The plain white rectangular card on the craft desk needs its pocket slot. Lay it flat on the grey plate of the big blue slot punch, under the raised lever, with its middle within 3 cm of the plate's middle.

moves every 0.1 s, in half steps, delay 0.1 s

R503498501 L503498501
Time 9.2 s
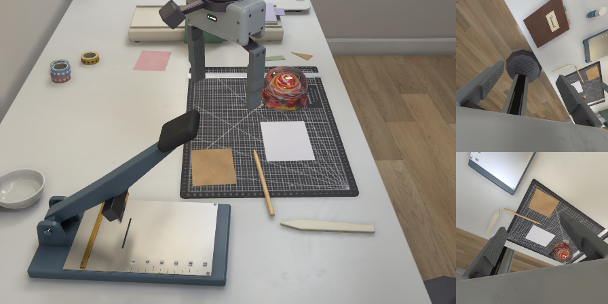C537 R497596413500600500428500570104e520492461 L563552327500600500428500570104e627454330

R504504507500498500500
R504512516498496501500
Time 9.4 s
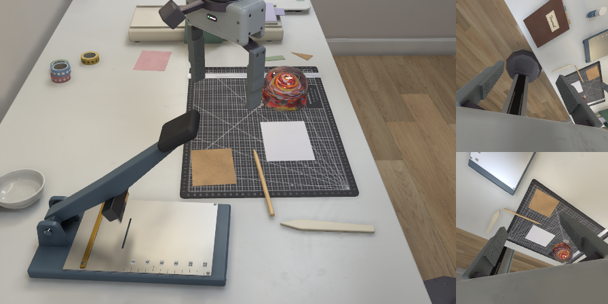C537 R497596414500600500428500570104e520492461 L563552327500600500428500570104e627454330

R507530533497490504500
R510546554497482504500
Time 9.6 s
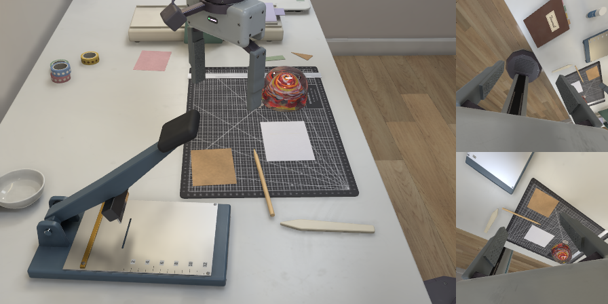C537 R497598415500600499427500568104e520494463 L563552327500600500428500570104e627454330

R519558567496476505500
R529558568494472506500
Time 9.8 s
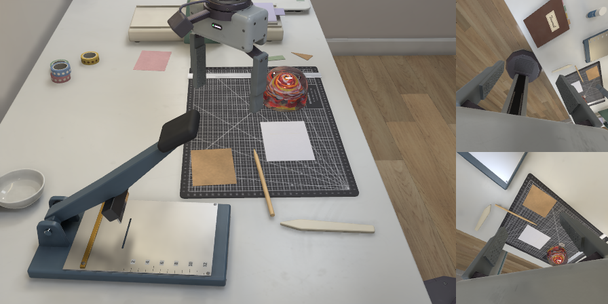C537 R498603422499600498422500563104e521498468 L563552327500600500428500570104e627455330

R540556560494470506500e532556574
R549548550494468506500
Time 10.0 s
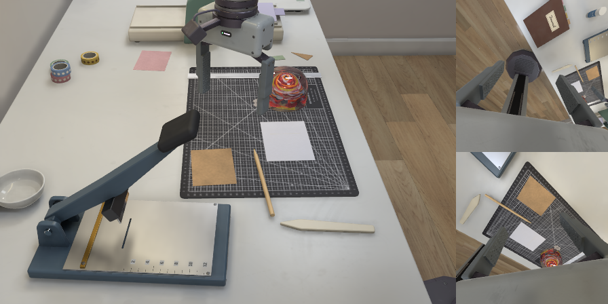C537 R501610428497600495416500555104e523506478 L563552327500600500428500570104e627455330

R556542547493466504497
R560538542493466504500
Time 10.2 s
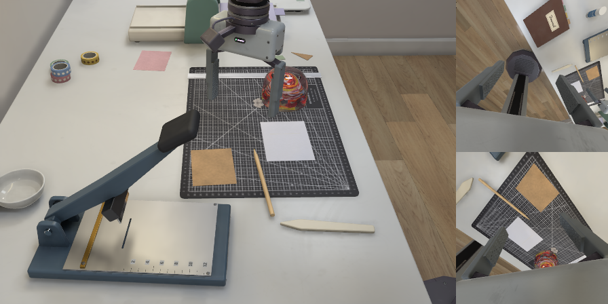C537 R508616434496600492409500541104e529507485 L563552327500600500428500570104e627455330

R560536537492466502496
R555536533492468502500 L503500501
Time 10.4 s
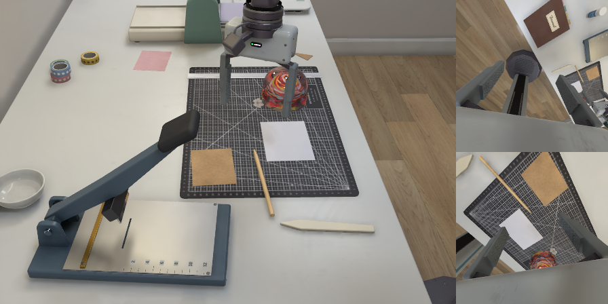C537 R514620437496599488405500530100e531504486 L563552327500600500428500570104e627455330

R551538529492468502500
R548538524492466502500
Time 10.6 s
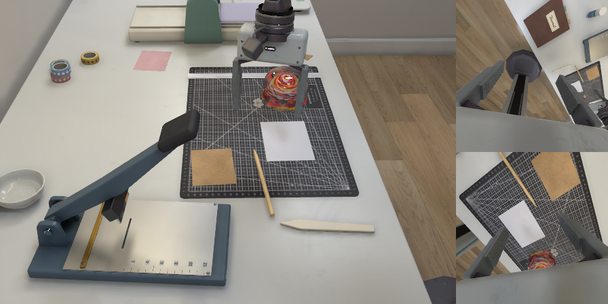C537 R517623440496599486402500522100e532503487 L563552327500600500428500570104e627455330

R543534519491468500500
R535530513493474499500
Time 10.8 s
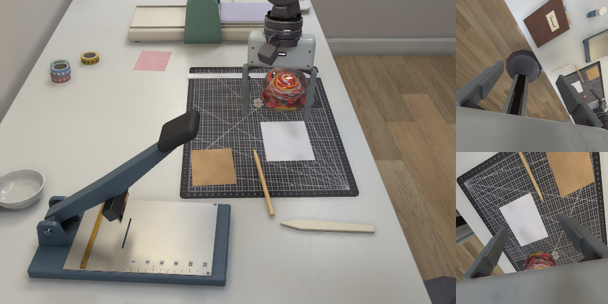C537 R522627442498598483401499510100e533504488 L563552327500600500428500570104e627455330

R525522509496480500500
R518514504497486499500
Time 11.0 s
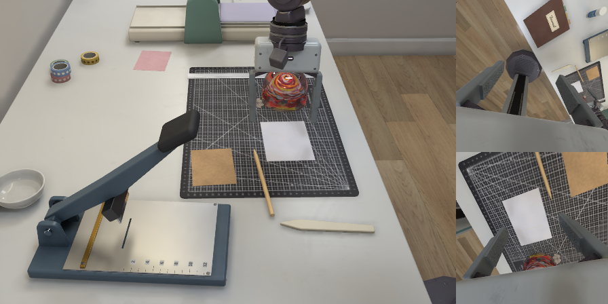C537 R525630443499598480400500502100e533505489 L563552327500600500428500570104e627455330

R511508503
hold
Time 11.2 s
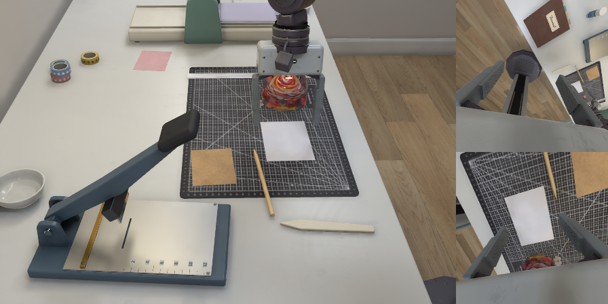C537 R526631444501598479400500497100e533506489 L563552327500600500428500570104e627455330

hold
hold
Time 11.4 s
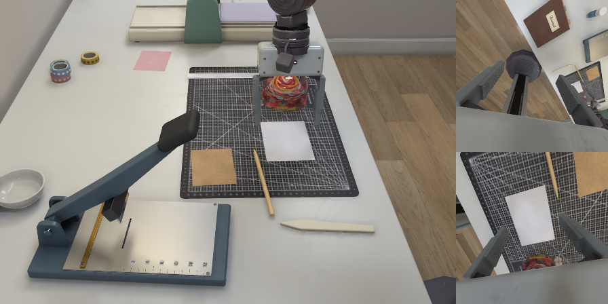C537 R526631444501598479400500497100e533506489 L563552327500600500428500570104e627455330

hold
L503498501
R504496500
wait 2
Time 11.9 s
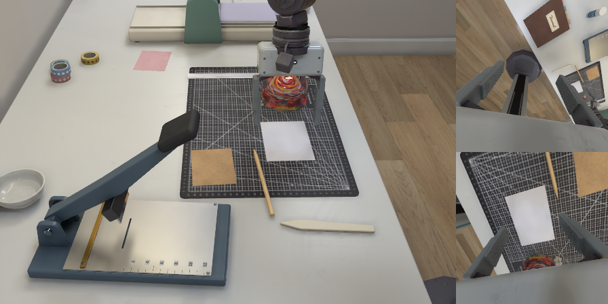C537 R526631444501598479400500497100e533506489 L563552327500600500428500570104e627455330

hold
R504508491498498501500
R504518482
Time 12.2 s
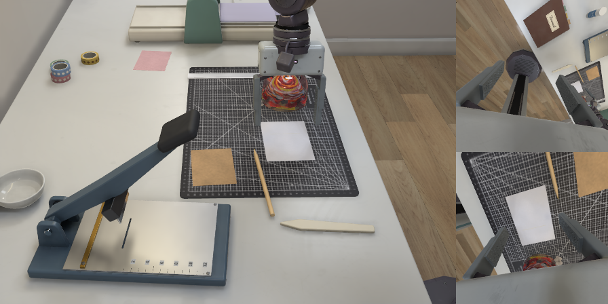C537 R527631444501598479400500497100e533506489 L563552327500600500428500570104e627455330

R505528476
R503532477501498502500
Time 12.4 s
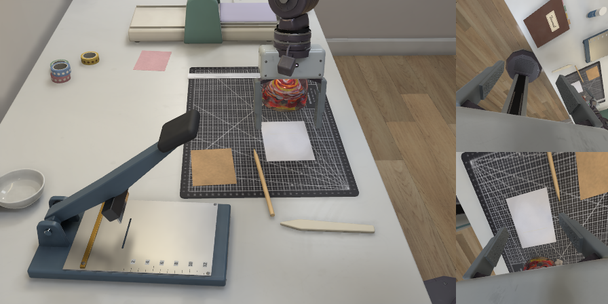C537 R527634441501598479400500496100e531511489 L563552327500600500428500570104e627455330

R505530484
R502524492
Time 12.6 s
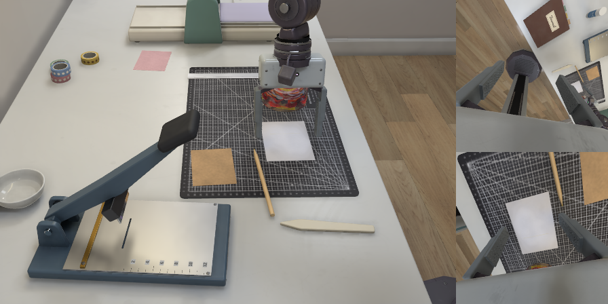C537 R527636440501598479400500496100e531513489 L563552327500600500428500570104e627455330

R503516496500500500500
R502512499500500500491
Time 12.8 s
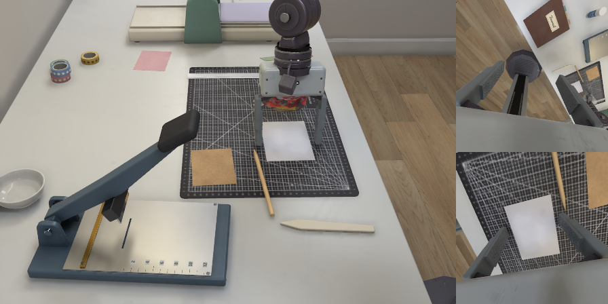C537 R527640439501598479400500496099e530517489 L563552327500600500428500570104e627455330

R502510499
R502512499500500500490
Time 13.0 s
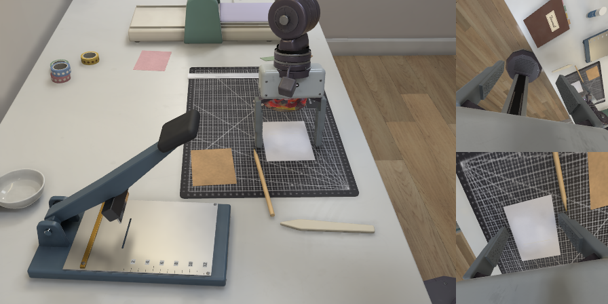C537 R527640439501598479400500495099e530518489 L563552327500600500428500570104e627455330

R500512500498500501490
R500510500498500501490
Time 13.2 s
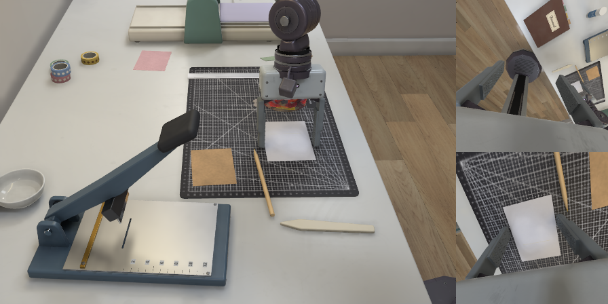C537 R527640439501598479400500495090e529518489 L563552327500600500428500570104e627455330

R500510500500500500490
R501508497501500502496
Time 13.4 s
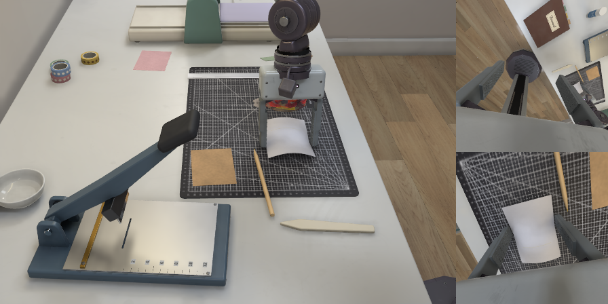C537 R527641439501598479400500496080e529518489 L563552327500600500428500570104e627455330

hold
R501506497498500501500
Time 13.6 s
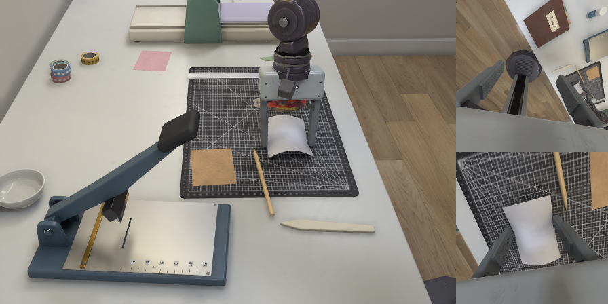C537 R527641439501598479400500496077e529519489 L563552327500600500428500570104e627455330

R501504497
R501498497
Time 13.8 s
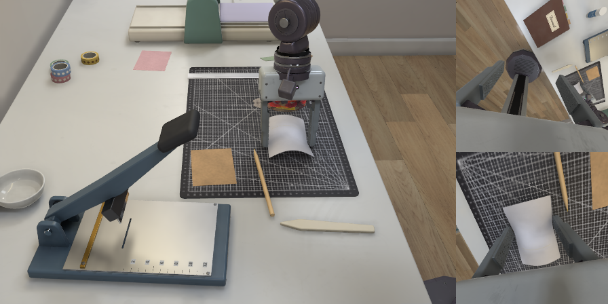C537 R527641439501598479400500496076e529519489 L563552327500600500428500570104e627455330

R501486497
R501470497
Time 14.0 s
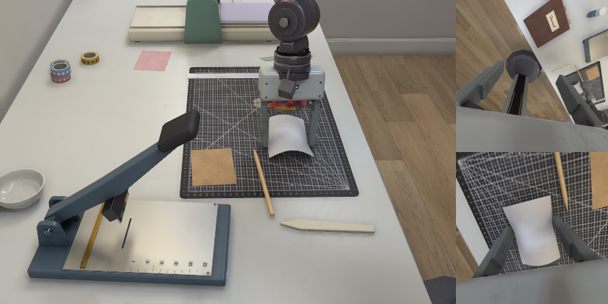C537 R527641438501598479400500496077e529518489 L563552327500600500428500570104e627455330

R503452501
R504444500
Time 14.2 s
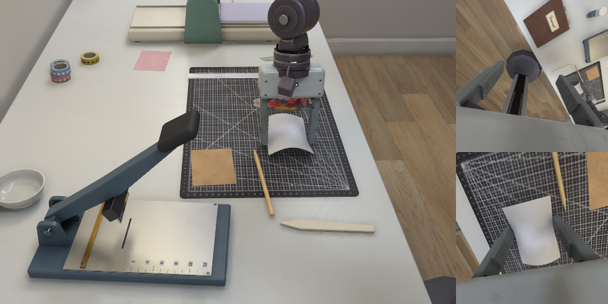C537 R527638438501598479400500496077e530516489 L563552327501600500428500570104e627455330

R504446500
R503456501
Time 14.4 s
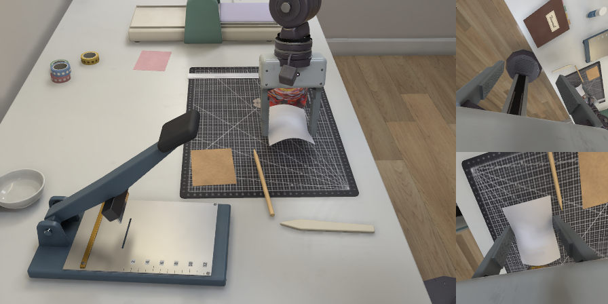C537 R527631438501598479400500496077e532508489 L563552327500600500428500570104e627455330

R503472501
hold
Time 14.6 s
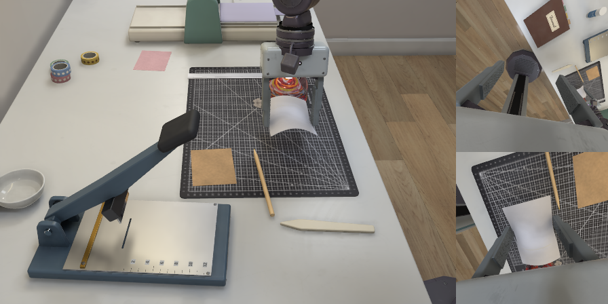C537 R527628438500598479400500496077e533506489 L563552327500600500428500570104e627455330

R502496499
hold
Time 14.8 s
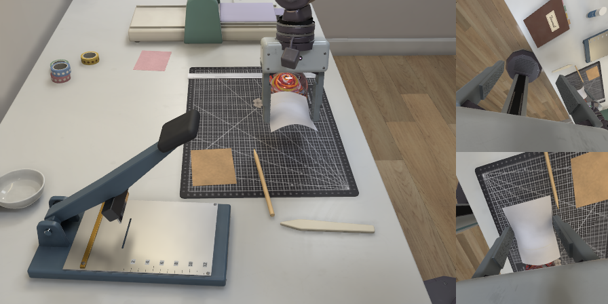C537 R527627438501598479400500496077e533505489 L563552327500600500428500570104e627455330

hold
R494496497
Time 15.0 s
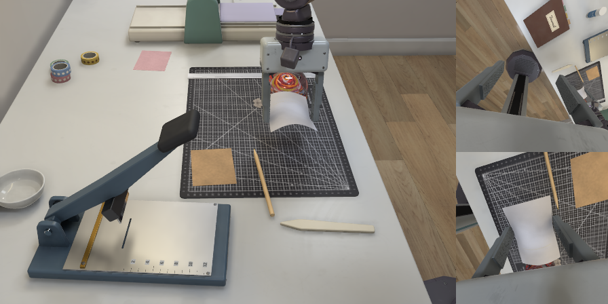C537 R527627438501598479400500496077e533505489 L563552327500600500428500570104e627455330

R481492490500502500500
R460486481
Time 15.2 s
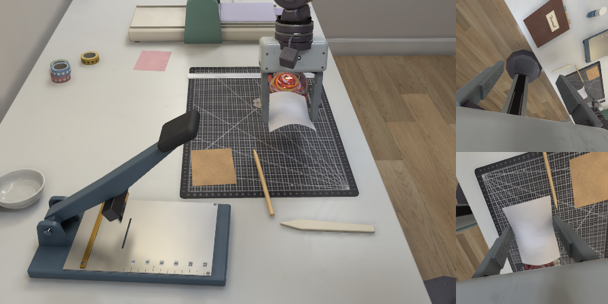C537 R525626437501598479400500496077e533505488 L563552327500600500428500570104e627455330

R441484473500504500500
R423486465500504500500
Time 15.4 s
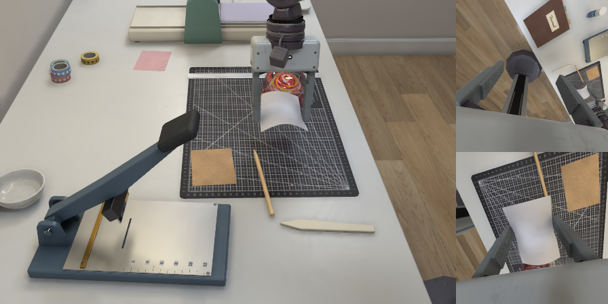C537 R519625435500598479400500497077e532506488 L563552327500600500428500570104e627455330

R413490459500504500500
R407494456498504501500
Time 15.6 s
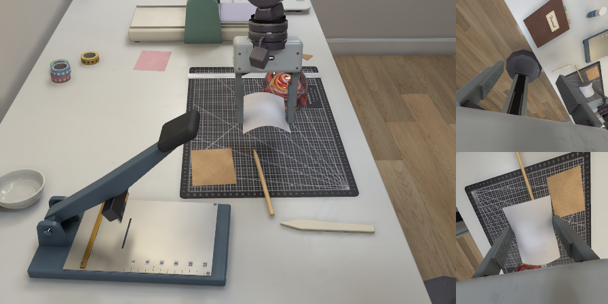C537 R513624432500598479400500498077e531508488 L563552327500600500428500570104e627455330

R405498457494506501500
R405498457492506502500
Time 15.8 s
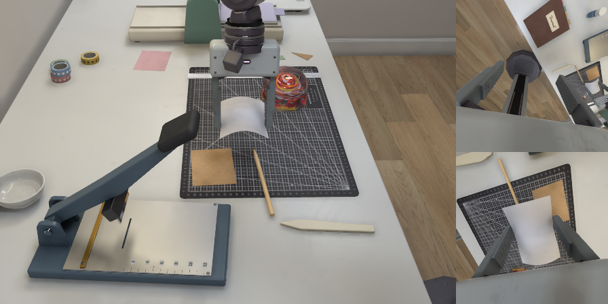C537 R503623428500597478400500500077e529515487 L563552327500600500428500570104e627455330

R407498456489506501500
R412498453488504502500
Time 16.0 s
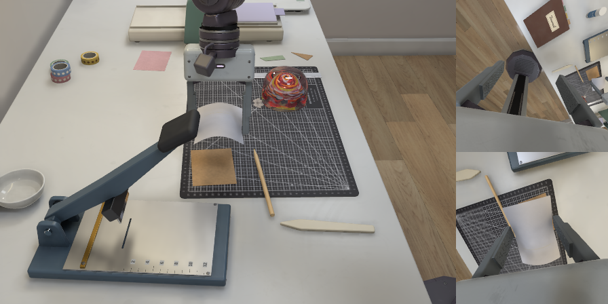C537 R490623422499596473400500502077e525530485 L563552327500600500428500570104e627455330

R417502450485504502500
R426504445485504502500
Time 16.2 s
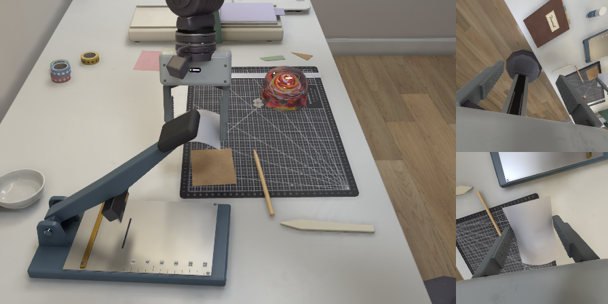C537 R482624417499595468400500504077e523541482 L563552327500600500428500570104e627455330

R434506440485504502500e472566438
R444508442486502503500e475540443
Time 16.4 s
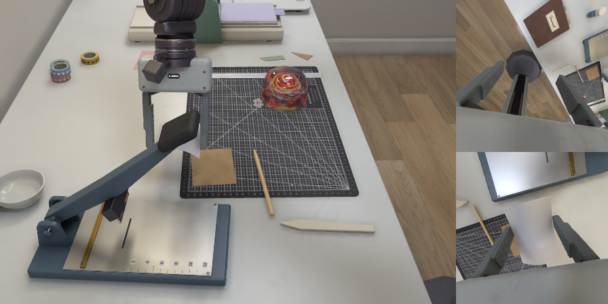C537 R476624413499593464400501505077e522546479 L563552327500600500428500570104e627455330

R456506451489502504500
R472504467490502503500
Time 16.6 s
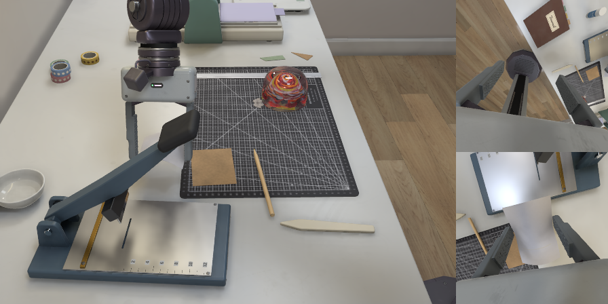C537 R470625406498591459400500505077e519551471 L563552327500600500428500570104e627454330

R485502481
R495500491497500502500
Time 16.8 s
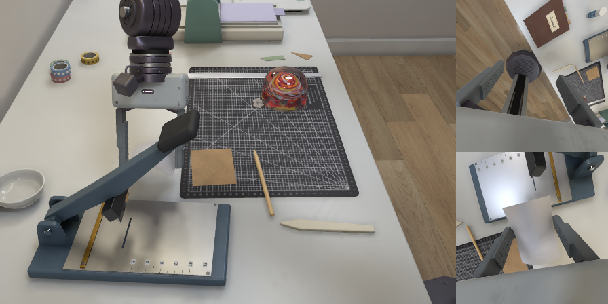C537 R468626404498590457400500506077e518552469 L563552327500600500428500570104e627454330

hold
hold
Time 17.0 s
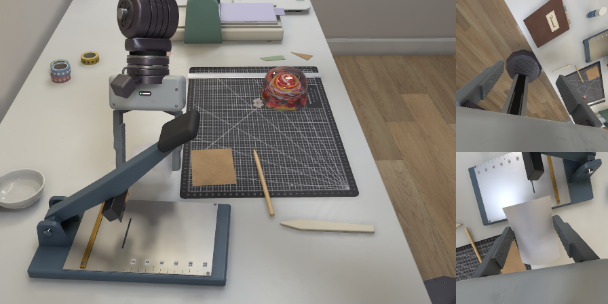C537 R467626403497590456400500506077e518553468 L563552327500600500428500570104e627454330

hold
R502502492497500502500
R500508479491500500500
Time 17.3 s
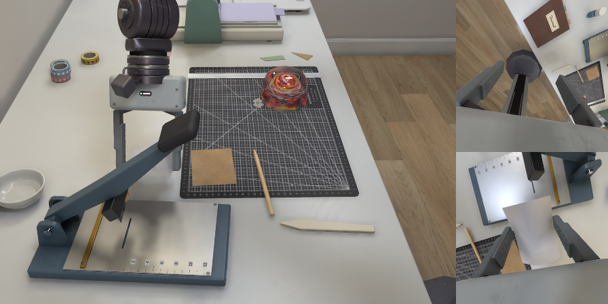C537 R467626403497590456400500506077e518553469 L563552327500600500428500570104e627454330

R497516458482500501500
R494520439476500502500
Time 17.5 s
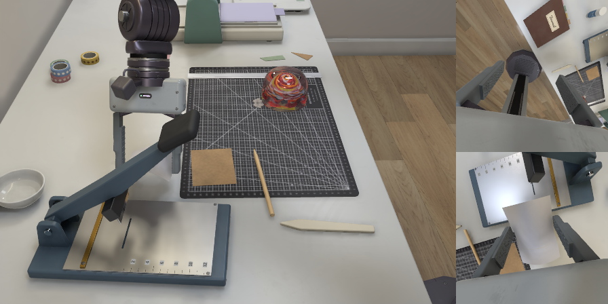C537 R467627402497588454400500506077e518554468 L563552327500600500428500570104e627454330

R495520434471500502500
R495516434469500501500
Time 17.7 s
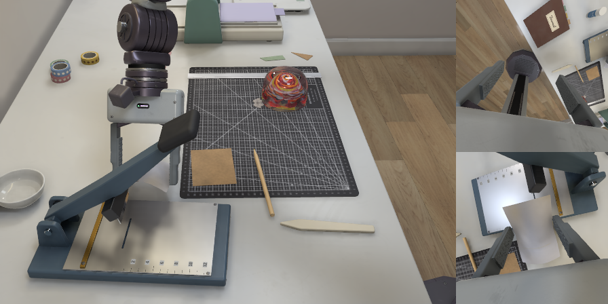C537 R466629396497584446400500506077e518557466 L563552327500600500428500570104e627454330

R497510437467500502500
R500506443470502503500
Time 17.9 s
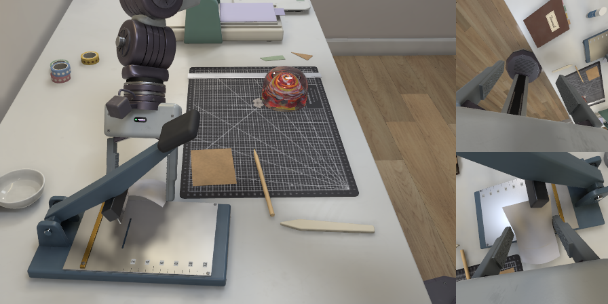C537 R465631389497578438400500506077e519561464 L563552327500600500428500570104e627454330

R500502452476502502500
R503502460482500501500
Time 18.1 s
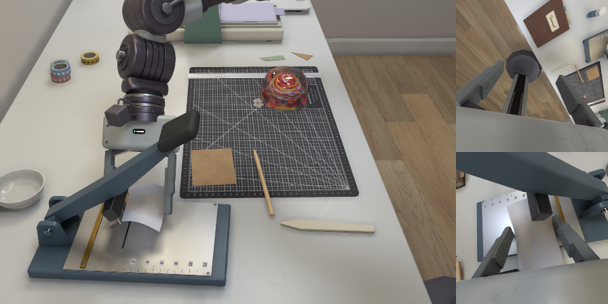C537 R465632383496571430400500506077e520565463 L563552327500600500428500570104e627454330

R500498472489500501500
R502500483494500501500
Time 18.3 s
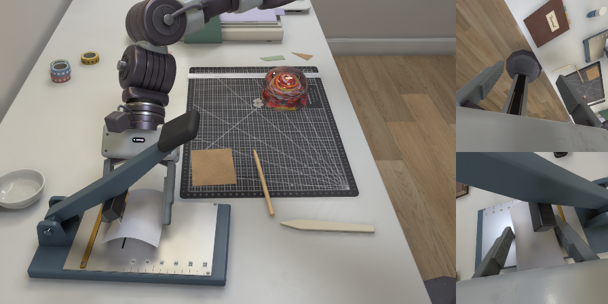C537 R464633379496566425400500506077e520568461 L563552327500600500428500570104e627454330

hold
hold
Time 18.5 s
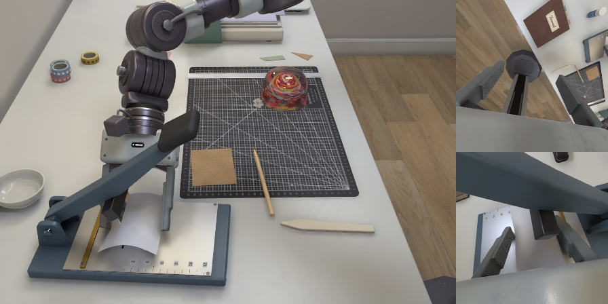C537 R464633376495564423400500506077e520569459 L563552327500600500428500570104e627454330

hold
hold
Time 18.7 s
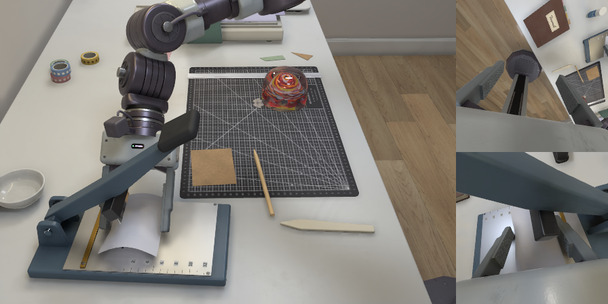C537 R464633376495564423400500506077e520569459 L563552327500600500428500570104e627454330

hold
R503496501500500500508
R504496503500500500518
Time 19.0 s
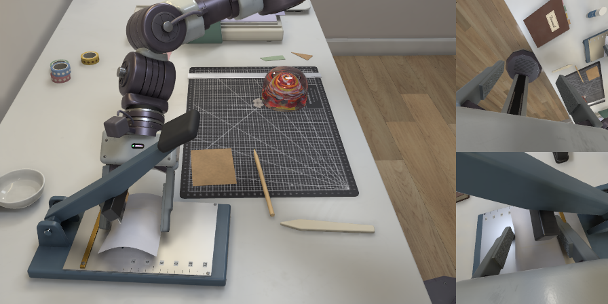C537 R464633376495564423400500506077e520569460 L563552327500600500428500570104e627454330

R504494503
R504496503501500502515
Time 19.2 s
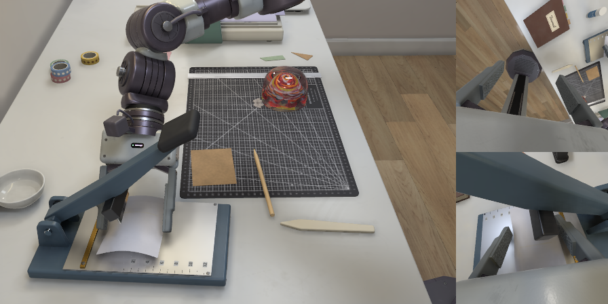C537 R464633377495564423400500506088e520569460 L563552327500600500428500570104e627454330

R503496501
hold
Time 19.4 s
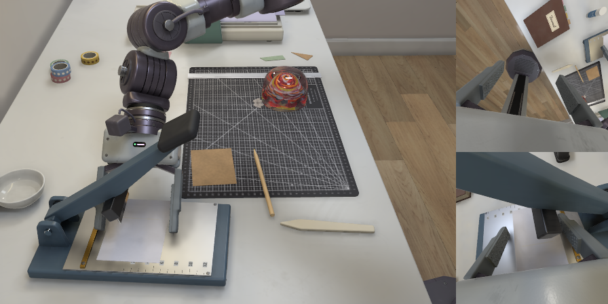C537 R465633377496564424400500506098e521569460 L563552327500600500428500570104e627454330

hold
R497496502
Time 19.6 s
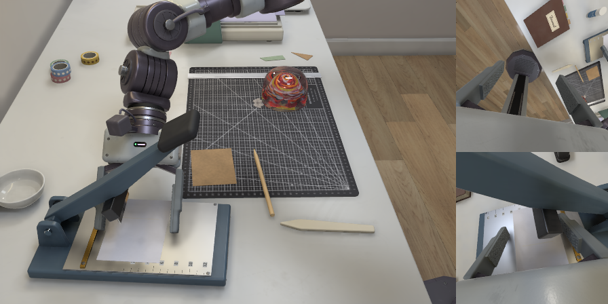C537 R465633377496564424400500506097e520569460 L563552327500600500428500570104e627454330

R497492511
R498486524
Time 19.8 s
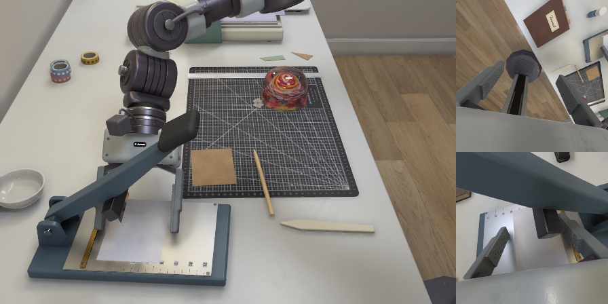C537 R465633377496564424400500505098e520569460 L563552327500600500428500570104e627454330

R499474547505502502500
R501462568510502501503
